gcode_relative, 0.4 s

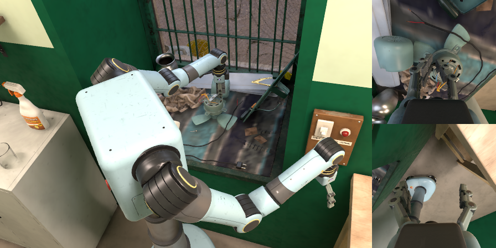R 517 -241 248, 0 0 -100, 0 -100 0, 104. L 535 487 134, 1 0 -100, -52 -85 -1, 9. Camera -50 -677 1342, 21 65 -73, 90 -43 -12

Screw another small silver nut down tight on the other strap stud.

T2 G91 G1 X1.7 Y4.9 Z0.0 A0.0 B-0.1 C32.9 S15.7
